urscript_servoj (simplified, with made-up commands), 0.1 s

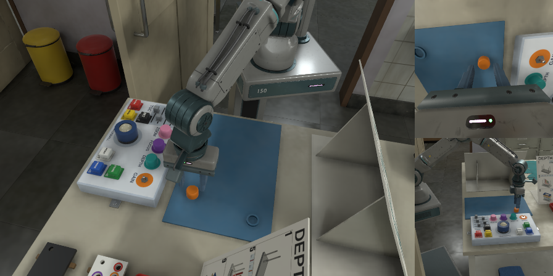R joints 20 48 -27 79 23 58 -29, 550 -359 48, 0 0 -100, -38 -92 0, 41. Torso joints 477. Camera 959 -401 645, -67 12 -73, 17 99 1
servoj([0.3507, 0.8431, -0.4657, 1.3841, 0.4065, 1.0080, -0.5043])
rq_move(161)
set_torso([0.477])

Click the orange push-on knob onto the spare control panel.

servoj([0.3522, 0.8477, -0.4635, 1.3848, 0.4083, 1.0028, -0.5057])
